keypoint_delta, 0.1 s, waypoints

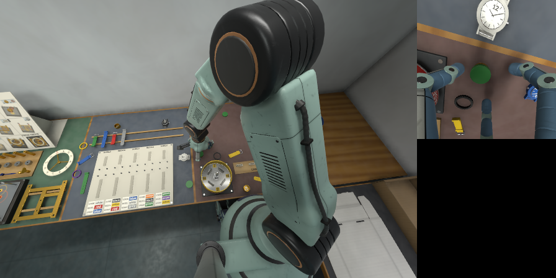R -43 674 278, 0 100 1, 13 -1 99, 76, tips 0 -46 147, 40 23 146, -40 23 146. Base. Head -6 63. Camera 1510, 0 89 46, 100 0 0

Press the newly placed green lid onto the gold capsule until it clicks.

R502498532505500504504500495t500500499i500500500m500500500 B500500500 E503500
